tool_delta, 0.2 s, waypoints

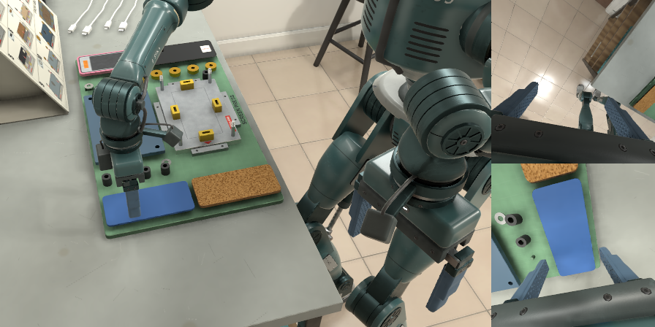R -182 782 722, -1 100 -1, 30 -1 -96, 85. L 184 523 389, 0 100 0, -58 0 81, 110. Base. Camera 842, 2 70 72, 100 -3 0

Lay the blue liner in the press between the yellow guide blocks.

R500500501500500500500 L500500500 B500500500
